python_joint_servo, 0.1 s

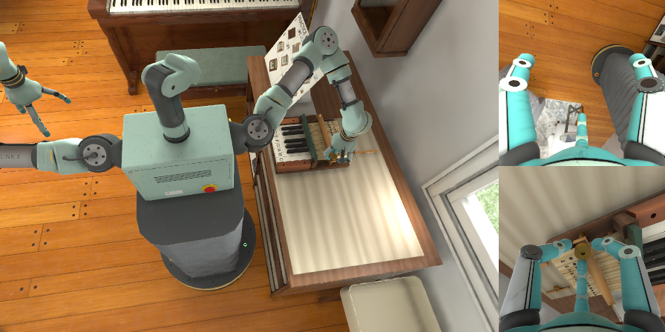R joints 111 39 106 122 72 67 -31, 88 -583 99, 0 0 -100, 83 56 0, 36, tips 0 -26 146, 23 13 147, -23 13 147. L joints 129 89 -100 123 -135 151 -76, 289 454 300, 0 0 -100, 64 -77 0, 142, tips 0 82 147, 71 -41 147, -71 -41 147. Torso joints 335. Base. Camera -415 -82 1082, 46 -13 -88, -18 -98 5
right.servo_j([1.942, 0.682, 1.842, 2.121, 1.262, 1.166, -0.539])
right.gripper.move(0.036)
right.move_thumb(0.000, -0.026, 0.146)
right.move_index(0.023, 0.013, 0.147)
right.move_middle(-0.023, 0.013, 0.147)
left.servo_j([2.251, 1.559, -1.742, 2.140, -2.363, 2.636, -1.320])
left.gripper.move(0.142)
left.move_thumb(0.000, 0.082, 0.147)
left.move_index(0.071, -0.041, 0.147)
left.move_middle(-0.071, -0.041, 0.147)
torso.move(0.335)
base.move(0.000, 0.000, 0.000)

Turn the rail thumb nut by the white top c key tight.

right.servo_j([2.037, 0.703, 1.847, 2.121, 1.266, 1.050, -1.173])
right.gripper.move(0.037)
right.move_middle(-0.023, 0.013, 0.146)
left.servo_j([2.251, 1.560, -1.742, 2.141, -2.363, 2.635, -1.319])
